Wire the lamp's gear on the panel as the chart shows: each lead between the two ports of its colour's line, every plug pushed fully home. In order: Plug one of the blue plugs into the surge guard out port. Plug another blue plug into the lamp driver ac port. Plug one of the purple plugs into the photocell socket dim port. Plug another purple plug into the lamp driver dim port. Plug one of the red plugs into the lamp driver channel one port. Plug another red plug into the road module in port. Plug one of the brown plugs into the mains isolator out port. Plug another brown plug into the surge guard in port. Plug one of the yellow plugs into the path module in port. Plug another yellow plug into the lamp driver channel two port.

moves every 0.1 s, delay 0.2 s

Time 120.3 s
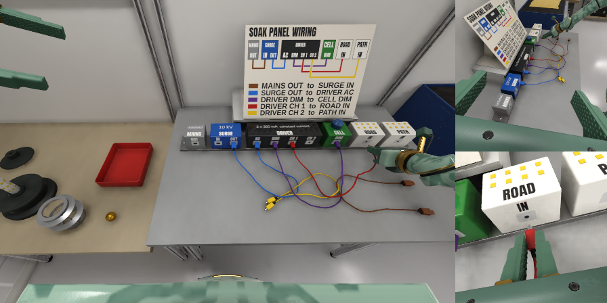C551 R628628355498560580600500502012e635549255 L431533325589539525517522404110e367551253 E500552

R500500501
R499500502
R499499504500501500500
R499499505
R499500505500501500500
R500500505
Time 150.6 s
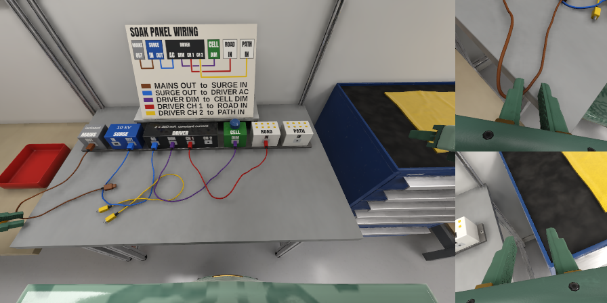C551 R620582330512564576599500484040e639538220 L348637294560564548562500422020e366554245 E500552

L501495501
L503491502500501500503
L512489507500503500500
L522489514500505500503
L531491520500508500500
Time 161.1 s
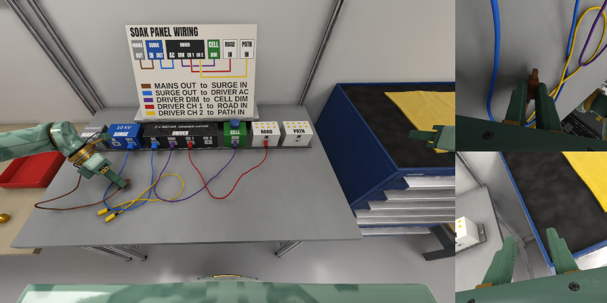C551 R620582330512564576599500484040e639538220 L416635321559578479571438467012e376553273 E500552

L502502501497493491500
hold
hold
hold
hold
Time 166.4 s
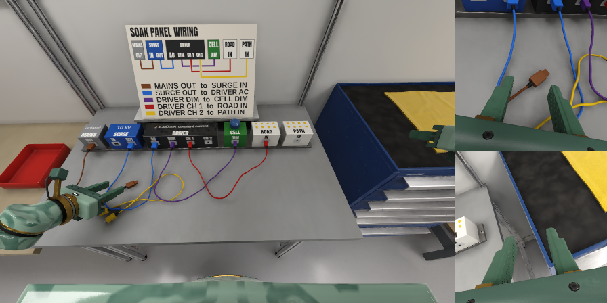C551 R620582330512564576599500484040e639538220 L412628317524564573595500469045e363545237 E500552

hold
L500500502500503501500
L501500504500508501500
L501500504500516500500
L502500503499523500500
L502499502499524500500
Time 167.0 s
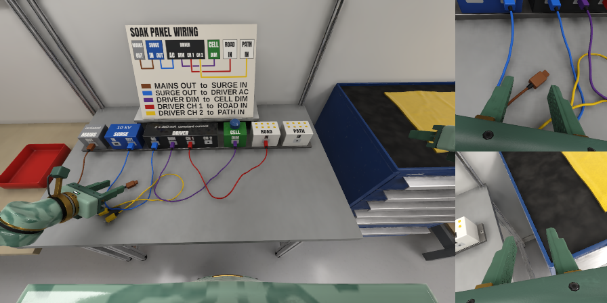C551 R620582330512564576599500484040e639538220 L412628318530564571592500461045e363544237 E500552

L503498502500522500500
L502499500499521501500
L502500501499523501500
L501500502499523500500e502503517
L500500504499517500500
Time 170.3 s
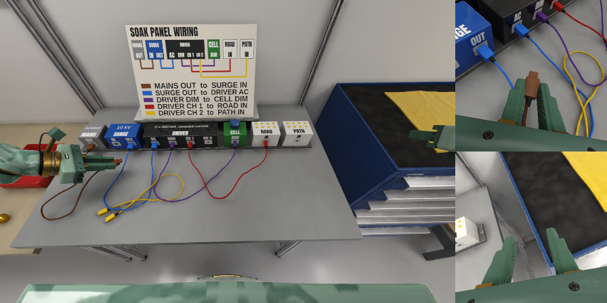C551 R620582330512564576599500484040e639538220 L409618334560561552565501424017e364545246 E500552

L490502512503477498500
L491504511501478500500
L491506509499479501500
L490506509497479501500
L490506510495476502500e503513504
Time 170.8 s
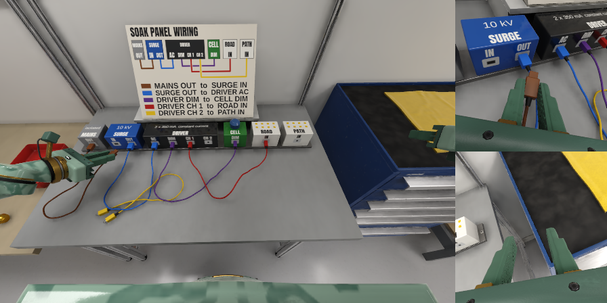C551 R620582330512564576599500484040e639538220 L403619341536554576590500457017e364549243 E500552

L489508512492474503500
L490513512491477502500
L492514515493482502500
L494514514496489501500
L496510511
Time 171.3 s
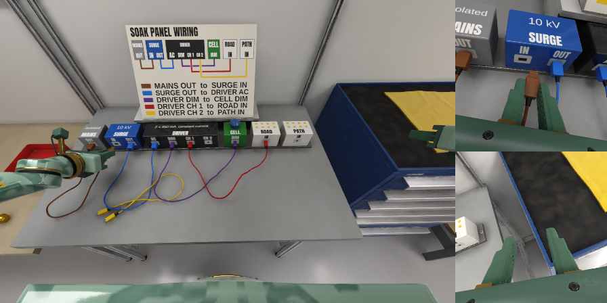C551 R620582330512564576599500484040e639538220 L398624347503563577600499496017e367557249 E500552

L498505506
L499501502
L500500500
hold
hold
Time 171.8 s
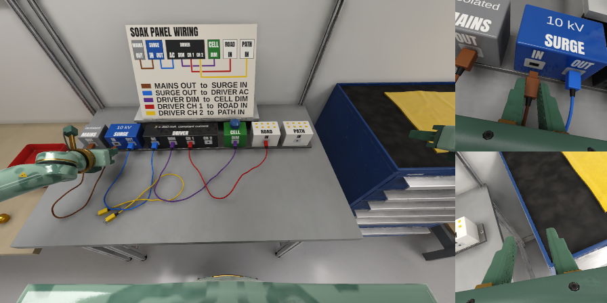C551 R620582330512564576599500484040e639538220 L396627351498565576600500503017e368560252 E500552

L500500502499499500500
L500499504498498500500
L500499505
L499500505499498500500
L499500506500499500500
L500499506
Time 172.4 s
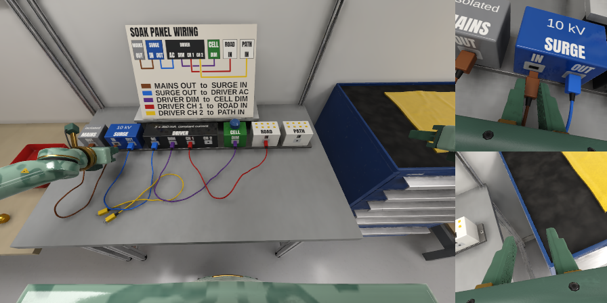C551 R620582330512564576599500484040e639538220 L396627353496567574600500505017e369560254 E500552

L500500505
L499500505
L499500507
L500500508
L500500509
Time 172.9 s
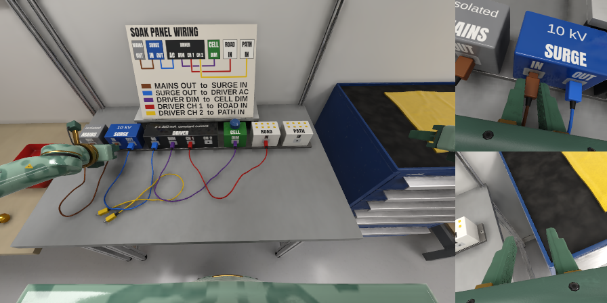C551 R620582330512564576599500484040e639538220 L396627356496567574600500505017e370561256 E500552

L500500511
L499500512
L499500511
L500500501
hold
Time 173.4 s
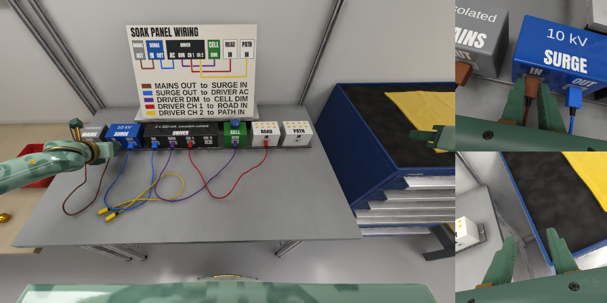C551 R620582330512564576599500484040e639538221 L396627358496568574600500505017e371562258 E500552

hold
L500500502500500500500
hold
hold
L500499500
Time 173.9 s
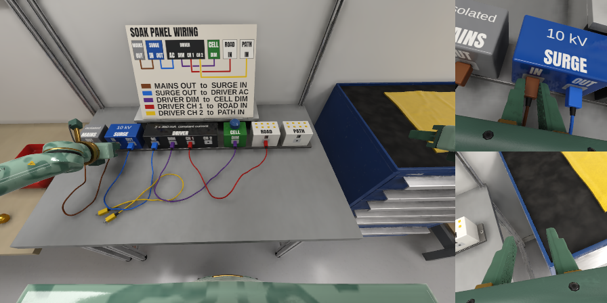C551 R620582330512564576599500484040e639538220 L396627357496567574600500505017e371562257 E500552

L500499499
hold
hold
L501499499501500500513
hold
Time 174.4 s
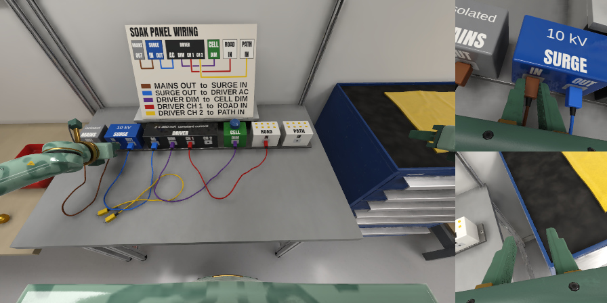C551 R620582330512564576599500484040e639538220 L396627357496567574600500505017e370561256 E500552

hold
hold
L500499499
L500495496
L500489492500500500505
L499480484
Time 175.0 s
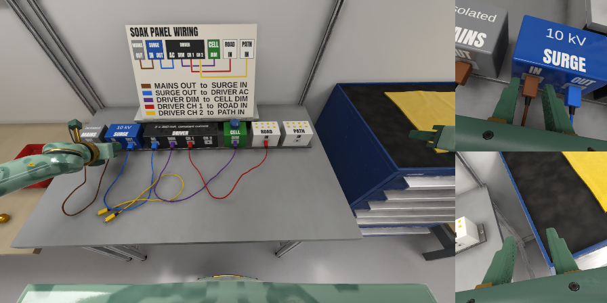C551 R620582330512564576599500484040e639538220 L396627356496566575600500505030e370561255 E500552

L498471476500500499506
L495463471
L491458470500499500500
L485454473500498500500
L482453477500497500500
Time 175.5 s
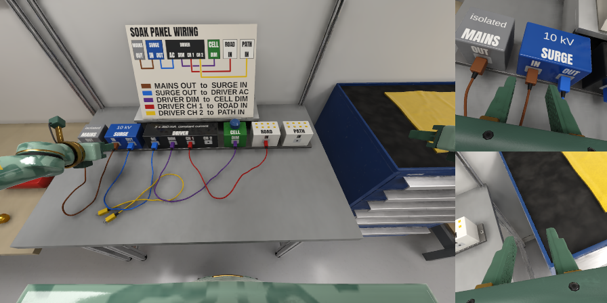C551 R620582330512564576599500484040e639538220 L395613346496566575600500505040e364548244 E500552

L481453480501495500500
L480455481502493500500
L478461479502493500500
L477469477501493500500
L479481478501495500500
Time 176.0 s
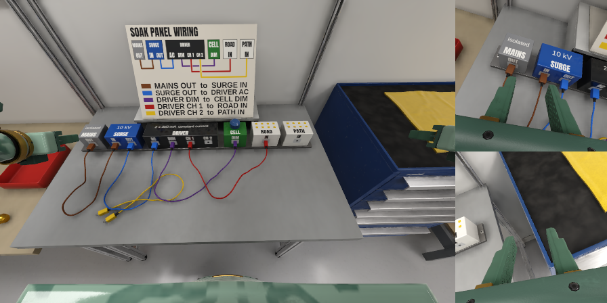C551 R620582330512564576599500484040e639538220 L385589333489565576599500514040e363530228 E500552

L484492483
L491498491
L497500497
hold
hold
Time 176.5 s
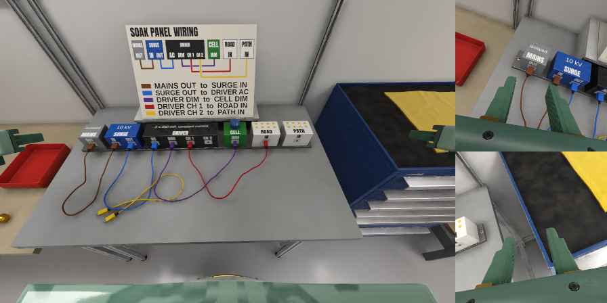C551 R620582330512564576599500484040e639538220 L377582325485564576598500520040e365522219 E500552

hold
B499503500
B497509500
B495516500
B493522501
L498500499 B490528501
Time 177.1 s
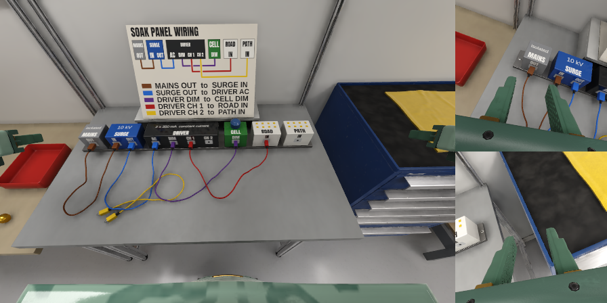C551 R620583330512564576599500484040e637538220 L377582325485564575598500520040e363522219 E500552

B489532500
B488537500
B487540501
B486544501
B485546500
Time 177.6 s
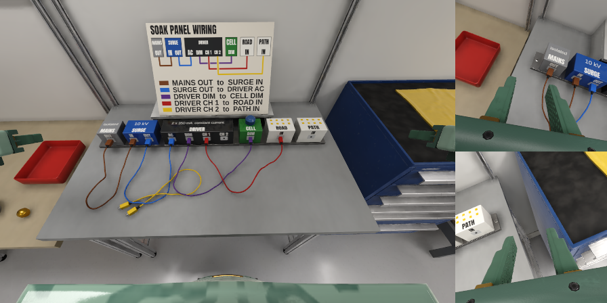C551 R620583330512564576599500484040e636538219 L377582325485564575598500520040e362522218 E500552

B485546500
B485546501
B485544501
B486541500
B488538500
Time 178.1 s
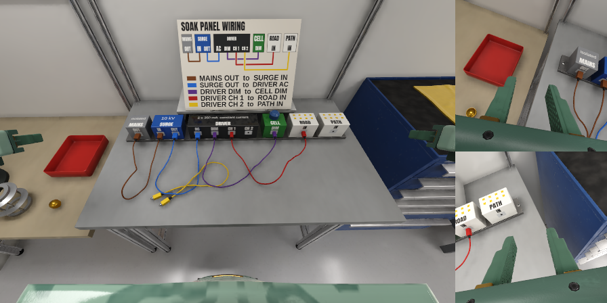C551 R620582330512564576599500484040e637538219 L377582325485564575598500520040e363522218 E500552

B489534500
B490528500
B492524501
B495518501
B497511500
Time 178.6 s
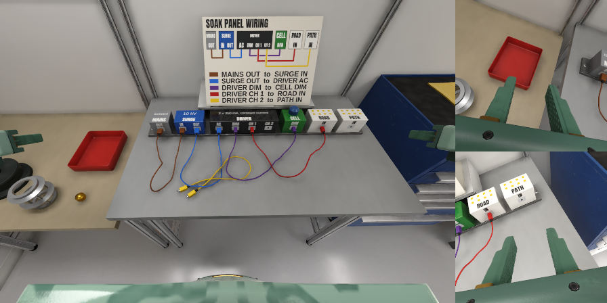C551 R620582330512564576599500484040e638538220 L378583325485564575598500520040e364522219 E500552

hold
hold
hold
hold
hold
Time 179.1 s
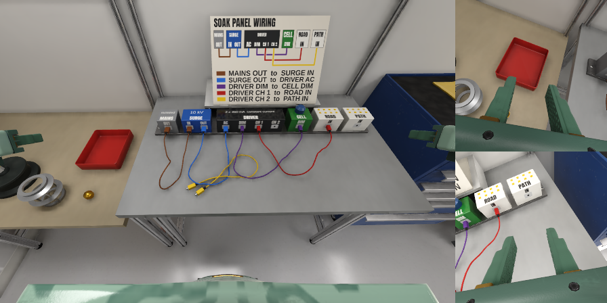C551 R620582330512564576599500484040e639538220 L377582325485564575598500520040e364522219 E500552

hold
hold
R490503500501498500500
R476506501502494500500
R459509502506486500500
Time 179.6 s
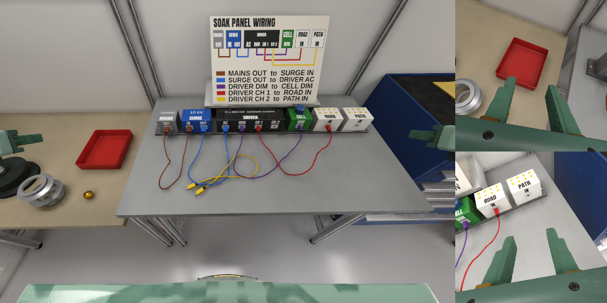C551 R620582330512564576599500485040e639538220 L377582325485564575598500520040e365522219 E500552

R445513502509478500500
R436515501511472501500
R433515502512469502500
R434514501511469503500
R436514500510470504500
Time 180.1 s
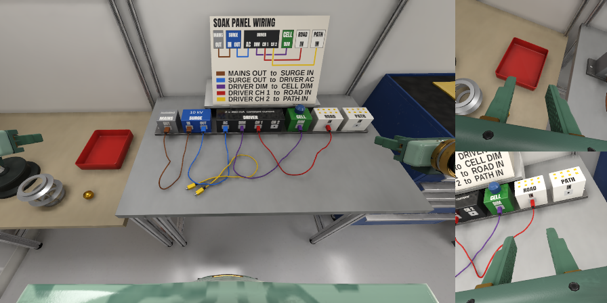C551 R594589330483553583598501520040e640539226 L377582325485564575598500520040e365522219 E500552

R446512498507474503500
R460509498504480502500
R468506498503484502500
R469505498503484502500
R472505498502486502500
